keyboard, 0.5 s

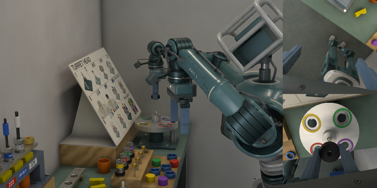R 57 470 1954, -1 100 0, 11 0 99, 36. L 102 377 1234, 0 100 0, -16 0 99, 110. Base. Camera 1670, 0 23 97, 100 1 0

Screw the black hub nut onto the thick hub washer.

R> d2 f23 s2 x10
